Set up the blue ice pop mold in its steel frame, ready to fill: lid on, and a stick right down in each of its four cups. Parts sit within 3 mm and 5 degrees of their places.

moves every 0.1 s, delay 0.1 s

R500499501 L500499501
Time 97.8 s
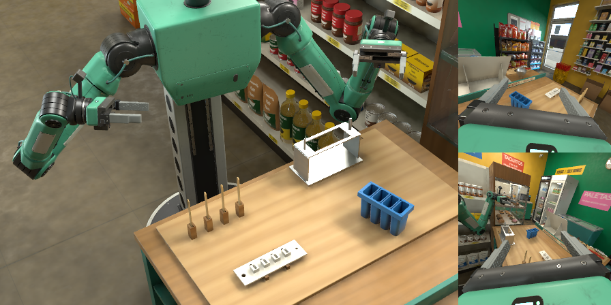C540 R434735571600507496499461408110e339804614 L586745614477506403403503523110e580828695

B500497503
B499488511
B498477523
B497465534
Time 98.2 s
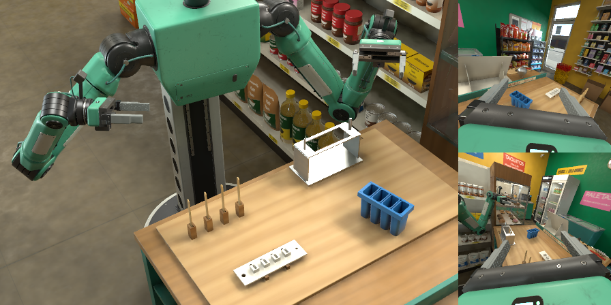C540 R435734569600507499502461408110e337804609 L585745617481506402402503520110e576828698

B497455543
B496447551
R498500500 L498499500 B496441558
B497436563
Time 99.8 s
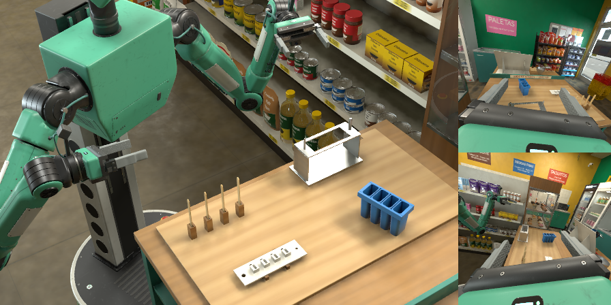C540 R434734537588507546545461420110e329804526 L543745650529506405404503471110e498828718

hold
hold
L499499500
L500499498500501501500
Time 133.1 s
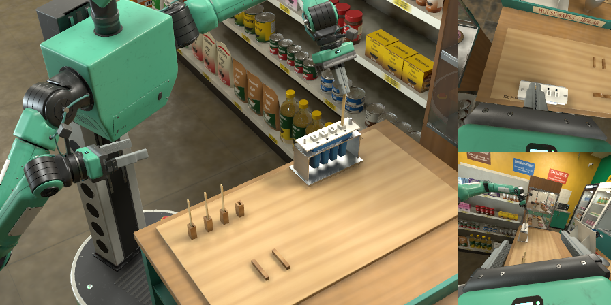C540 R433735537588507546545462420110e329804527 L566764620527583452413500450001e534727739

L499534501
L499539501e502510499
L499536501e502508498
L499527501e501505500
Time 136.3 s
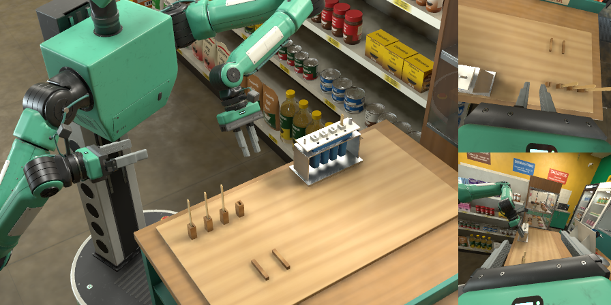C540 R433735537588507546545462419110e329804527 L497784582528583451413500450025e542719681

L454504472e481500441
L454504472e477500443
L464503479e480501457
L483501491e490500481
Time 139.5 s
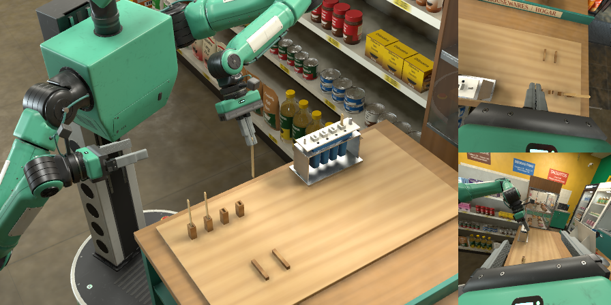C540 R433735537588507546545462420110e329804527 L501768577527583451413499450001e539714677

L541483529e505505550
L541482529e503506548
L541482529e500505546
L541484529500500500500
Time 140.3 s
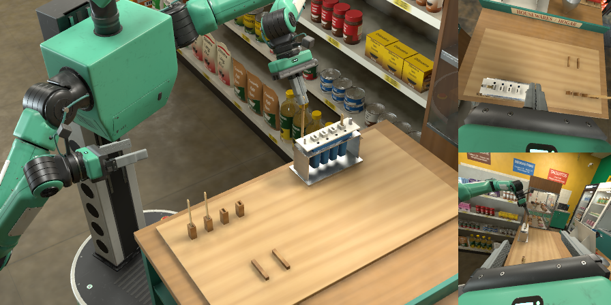C540 R433735537588507546545462420110e329804527 L537756602527583451413499450001e540720718

L542499530
L540508528
L535517525
L521513516
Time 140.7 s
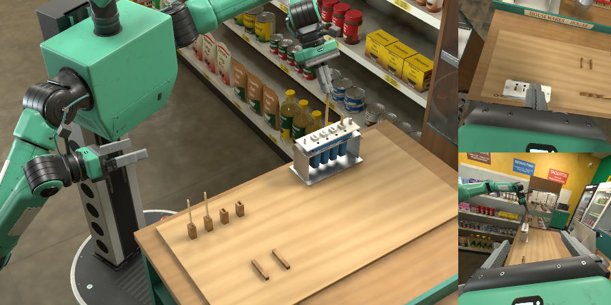C540 R433734537588507546545461420110e329804527 L555758614527583451413499450001e537725732

L507504506
hold
hold
hold
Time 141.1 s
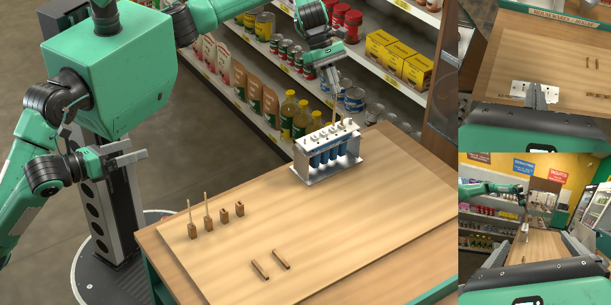C540 R433735537588507546545461420110e329804527 L559760617528583451413500450001e536729736

hold
L499502500500501500500
L499506500
L499508500
L499510500
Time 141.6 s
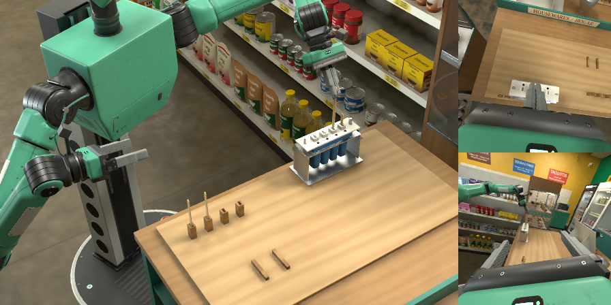C540 R433735537588507546545461420110e329804527 L559762617527583451413500451001e536729736

L499517501
L499526501
L499535501e501508500
L499539501
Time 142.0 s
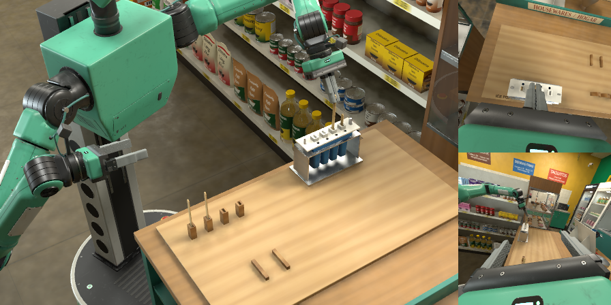C540 R433735537588507546545461420110e329804527 L559769617527583451413500451001e536732736

L499535501
L499528501
L499519501
L499513501
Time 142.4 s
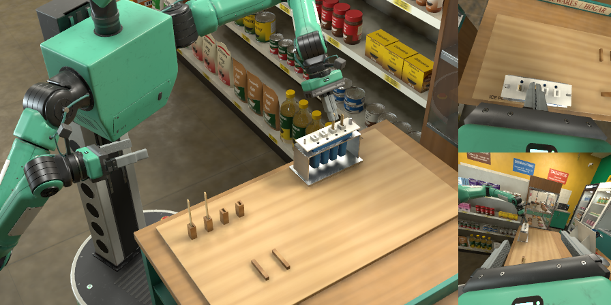C540 R433735537588507546545461420110e329804527 L559786617527583451413500451001e537737736

L499506501
hold
hold
L500502501501500500513
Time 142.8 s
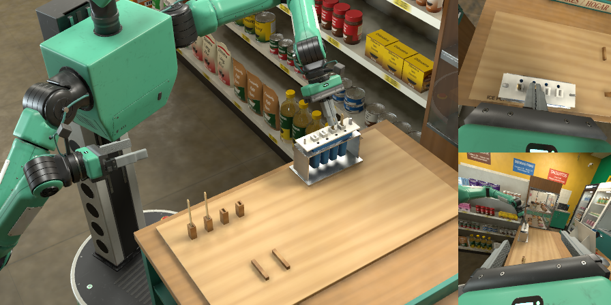C540 R433735537588507546545461420110e329804527 L559788617528582451413500451001e537737737

hold
hold
L499498501
L498496502
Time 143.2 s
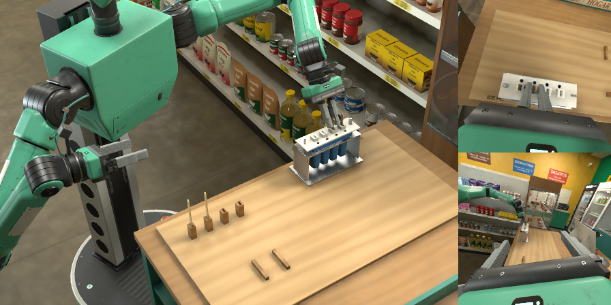C540 R433735537588507546545462420110e329804527 L559789617528583451413500451014e537737736

L495485507
L491474511
L479473504
L467480493500500500503e503488491
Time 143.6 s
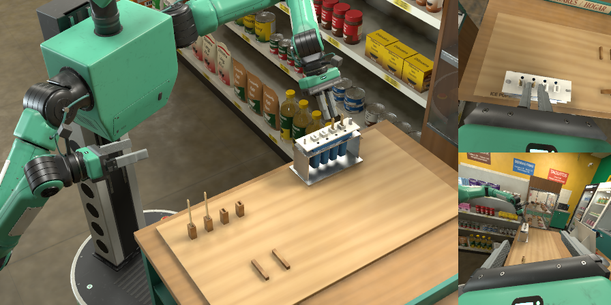C540 R433734537588507546545461420110e329804527 L556781619528583451413500451014e536736739

L460491481e508486478
L457500475
L456504472
L455503472
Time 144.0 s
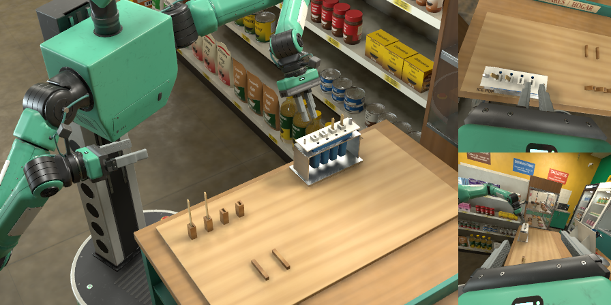C540 R433735537588507546545462419110e329804527 L539779610528583451413500451017e538731731

L455504473
L456503473499499500503e509491452
L456503473e506490448
L456503473500500500500e503492444
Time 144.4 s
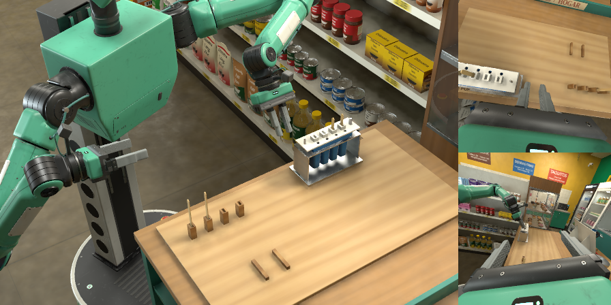C540 R433734537588507546545462420110e329804527 L520780598528583451414500450020e543728712

L455503473e501494444
L456503473500500500503e497494442
L456504473e494495442
L456504473e490497442
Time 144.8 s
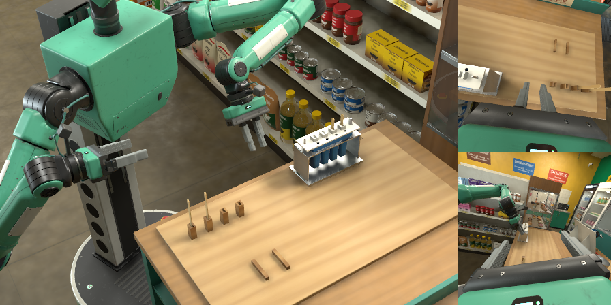C540 R433735537588507546545462419110e329804527 L501782585528583452414500450023e544725687

L456504473e486499442
L456503473e483499444
L456503473e480500446
L456503474499500500503e476501448
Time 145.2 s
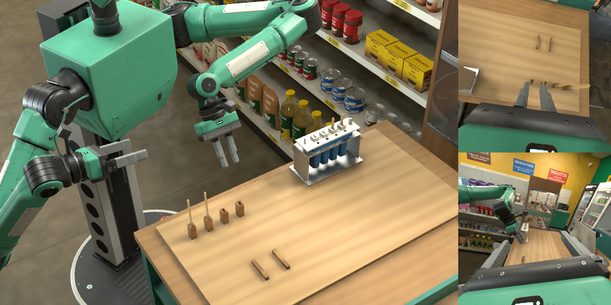C540 R433735537588507546545462419110e329804527 L480785571528583452414500450023e535723656

L457503474e473501450
L460503476e473502456
L475502485
L491500496
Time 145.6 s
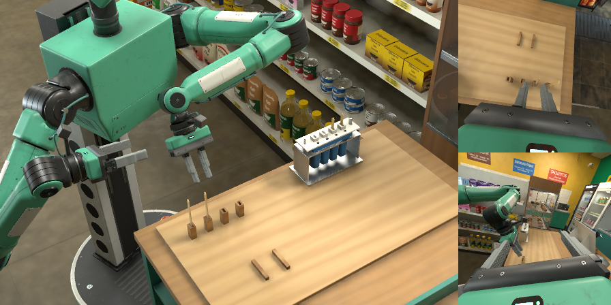C540 R433735537588507546545462419110e329804527 L464786561528583452414500450026e527723640

hold
hold
hold
hold
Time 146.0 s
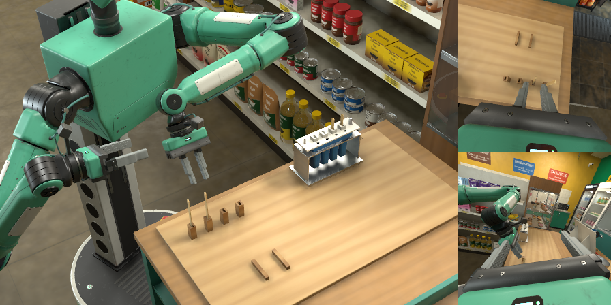C540 R433735537588507546545461420110e329804526 L464786561528583451414499450026e525724638

L502509496500500500495
L506518491500500501490
L507521488
L506518489
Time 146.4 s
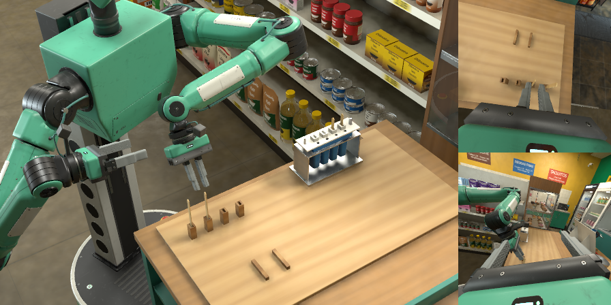C540 R433735537588507546545462419110e329804526 L466791558527583452414499450016e525727637

L504513493
L502508497
L501503500
hold
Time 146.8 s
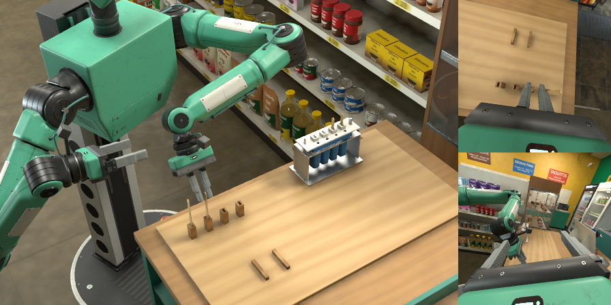C540 R433735537588507546545462419110e329804526 L467797555527583452414499450016e525731636

hold
L500499501500500500484
hold
hold
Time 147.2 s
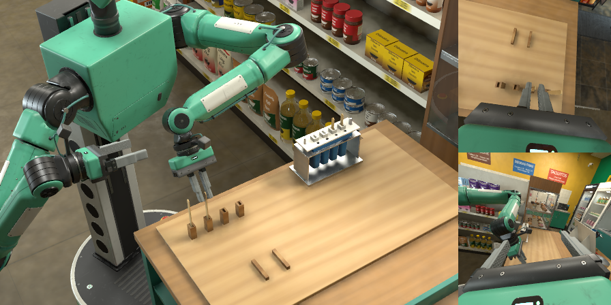C540 R433735537588507546545462419110e329804526 L467797555527583452414499450003e525731636

hold
L500496501
L500482501e499488502
L500467502e499479505
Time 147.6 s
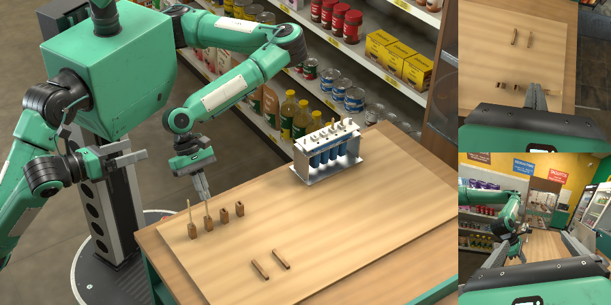C540 R433735537588507546545462419110e329804526 L467796555527583452414499450001e525731636

L501455503
L506451506
L519457514
L532467523
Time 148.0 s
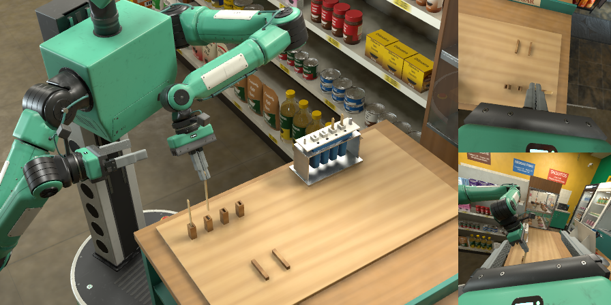C540 R433735537588506546545462419110e329804526 L469777556527583451414499450001e526721640

L540476528e523490546
L542480530
L542484530
L543486530
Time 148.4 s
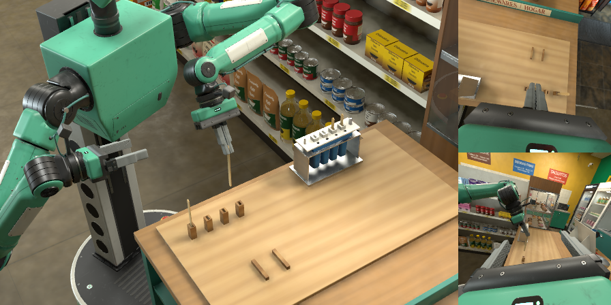C540 R433735537588507546545461420110e329804527 L486767568527583451414499450001e535716659

L544489530
L544491531e513505554
L544493531e509505553
L544494532
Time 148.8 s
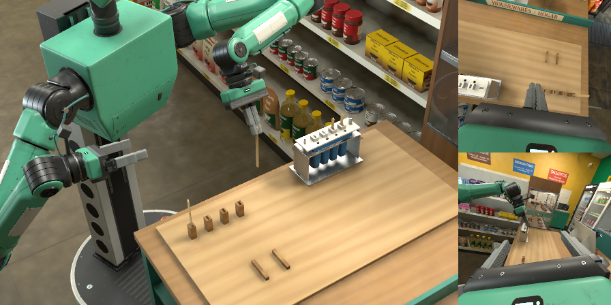C540 R433735537588507546545462419110e329804527 L505762581527583451414499450001e542718682

L544494532
L544493531
L544491530
L544490531e495507544
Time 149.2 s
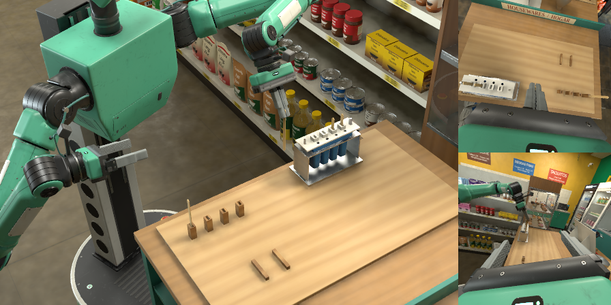C540 R433735537588507546545462420110e329804527 L524760594527583451414499450001e543723705

L544489531500501499500
L543490530
L541502529500500500500
L537513526
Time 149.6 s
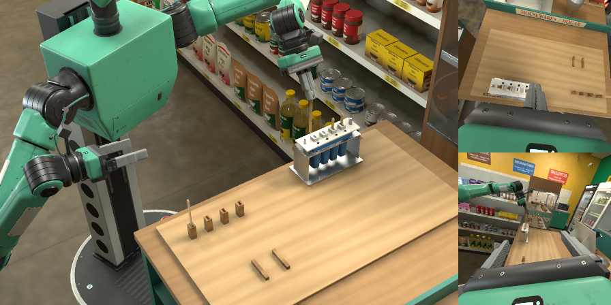C540 R433735537588507546545461420110e329804527 L543756607527583451413499451001e540727723

L523512517
hold
hold
hold
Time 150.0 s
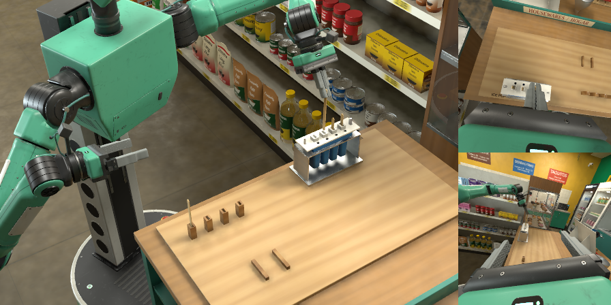C540 R433734537588507546545461420110e329804527 L552760613527583451413499450001e538732731

L499499500
hold
L500501501
L500504501
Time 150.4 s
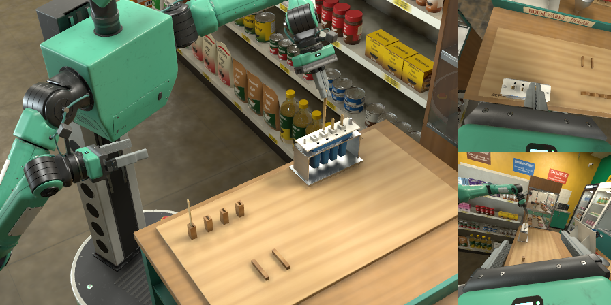C540 R433735537588507546545461420110e329804527 L552760613528583451413499450001e538731731

L500507500
L499509500
L499514501e500502500
L499521501e500504501
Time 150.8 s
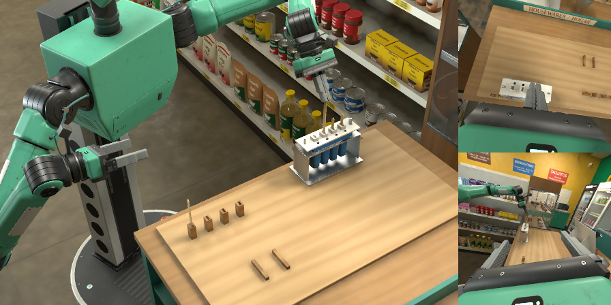C540 R433735537588507546545462420110e329804527 L552764612528583451413500450001e539733731

L499530501e501510500
L499538501e501513500
L499539501e501513499
L499532501e501511499
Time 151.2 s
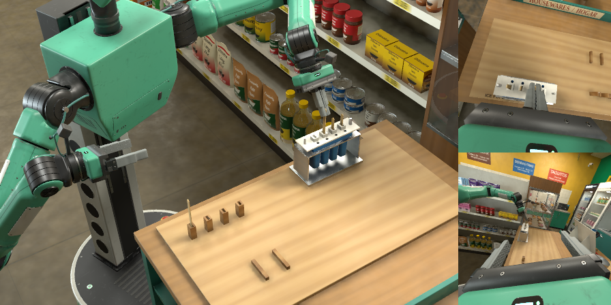C540 R433735537588507546545461420110e329804527 L552778612528583451413500450001e539736732

L499523501
L499516501
L499509501
L499503501
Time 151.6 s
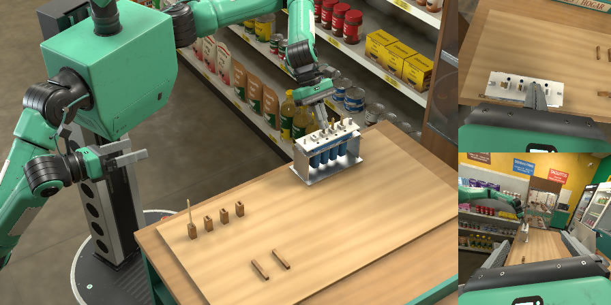C540 R433735537588507546545461420110e329804527 L552788612528583451413500450001e539740732

hold
hold
L500501501501499500513
hold
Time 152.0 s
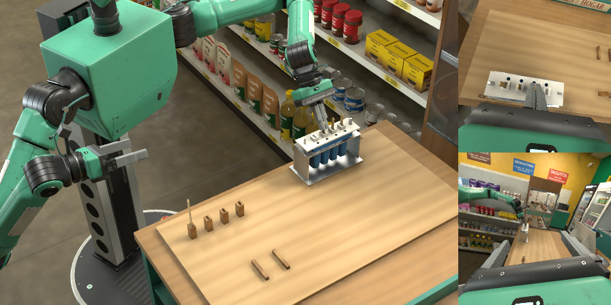C540 R433735537588507546545461420110e329804527 L552788612528583451413500450001e539740733

L500500501500500500500
hold
L498496502
L495485507
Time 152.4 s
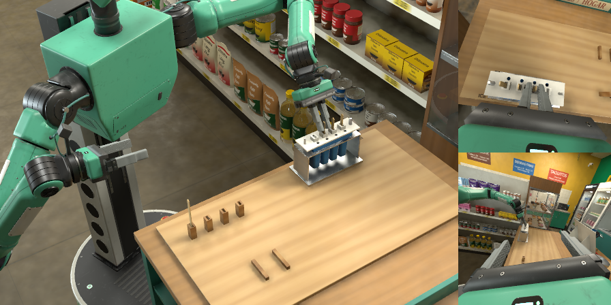C540 R433735537588507546545461420110e329804527 L552788613528583451413500450014e539740733

L491473511
L478473504
L465481492500500500503
L457492480e510490470
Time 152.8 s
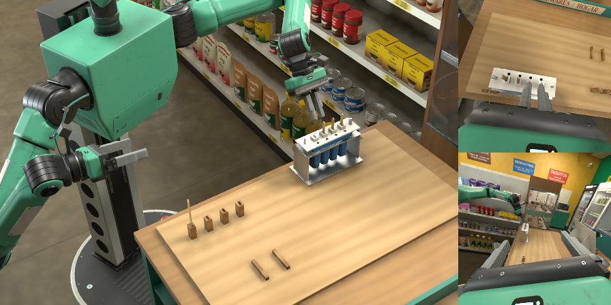C540 R433734538588507546545461420110e329804527 L545779614528583451413500450014e538738735

L455500473e512490459
L454503471e512491453
L454504472e510493449
L454504472e508494446
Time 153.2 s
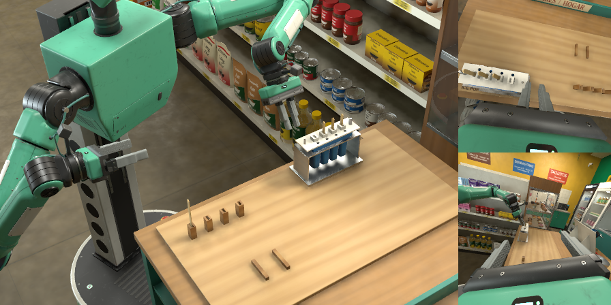C540 R433735537588507546545462419110e329804527 L526779602528583452414500450017e543734719

L454504472499500500503e505495444
L454503472e502495443
L454503472
L454503472
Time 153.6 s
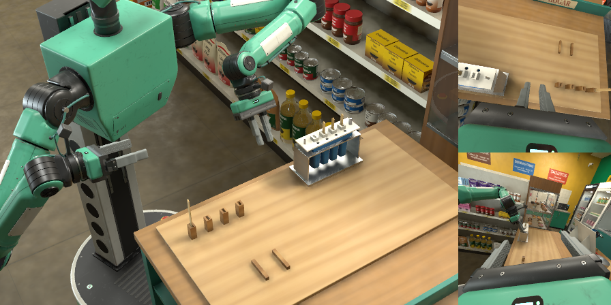C540 R433735537588507546545462419110e329804527 L506781590528583451414500450020e545731695

L454504472500500500503e490498438
L454504472e486498439
L454503472e482498441
L454503473e479498444
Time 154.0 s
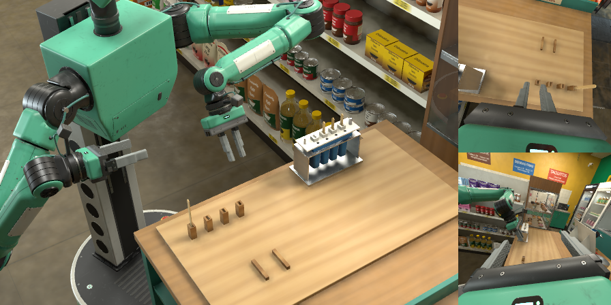C540 R433735537588507546545462419110e329804527 L487783576528583451414500450023e541730668

L455503473e475499446
L455503473e472501448
L455503473499500500503e470503451
L455503473e468505454
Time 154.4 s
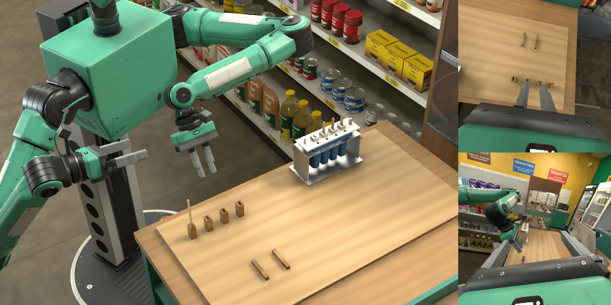C540 R433735537588507546545462419110e329804527 L465785562528583451414500449024e527730638

L458503475e467504459
L473501485e478502475
L491500496e492499492
Le500501500
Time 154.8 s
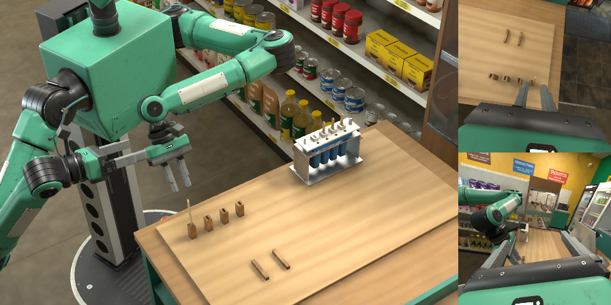C540 R433735537588506546545462419110e329804527 L452786555528583451414500449026e518730627

hold
L500499501
hold
hold
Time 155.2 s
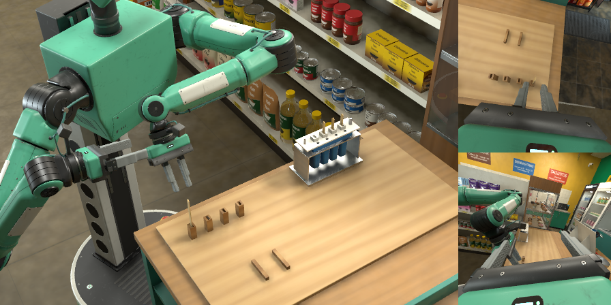C540 R433735537588507546545462420110e329804527 L453786555528583451414499449026e518730627

hold
hold
hold
hold
L501499502
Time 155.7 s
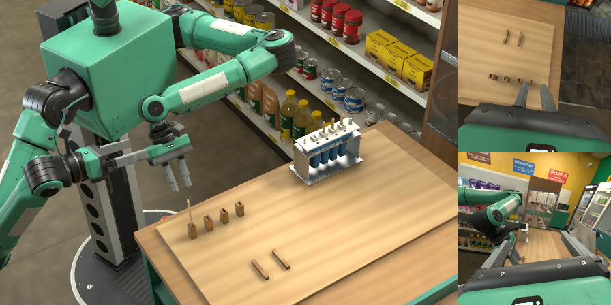C540 R433735537588507546545462419110e329804527 L453786555528583451414499450026e518730627

hold
hold
hold
L503508496500500501495
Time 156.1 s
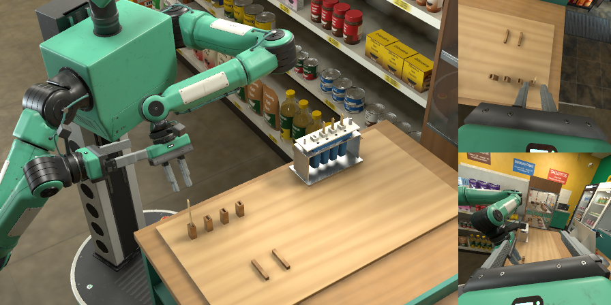C540 R433735537588507546545462419110e329804527 L453786555528583451414499450026e518730627

L505517490500500501490
L507520489
L506518490
L504513493
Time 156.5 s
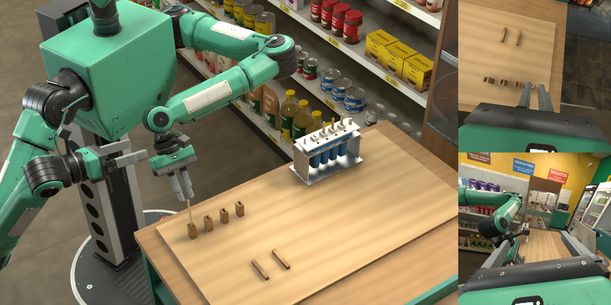C540 R433735537588507546545462419110e329804527 L456794550527583451414499449016e518736627

L502508497
L501503499
L500500501
hold
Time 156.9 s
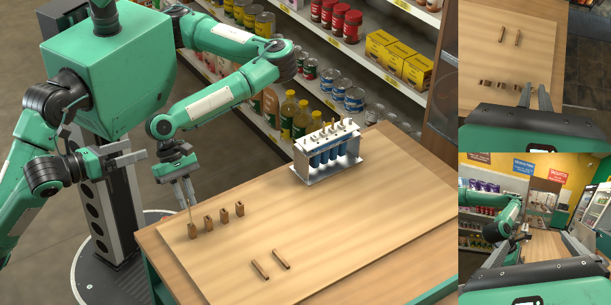C540 R433735537588507546545462419110e329804527 L457796548527583451414499450016e518737626

L499499502500500500484
hold
hold
hold
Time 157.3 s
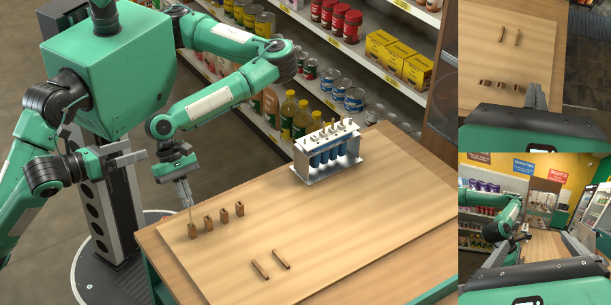C540 R433735537588507546545462419110e329804527 L457796549527583451414499449001e518737626

L500496501
L500482501
L501466502
L503454504e503473508
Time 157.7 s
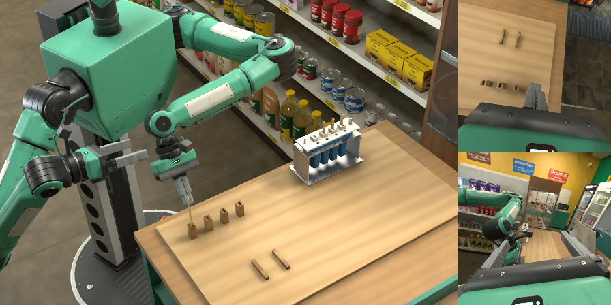C540 R433735537588507546545462419110e329804527 L457789549527583451414499450001e519733627

L509451507
L523461516
L536475526
L544484531
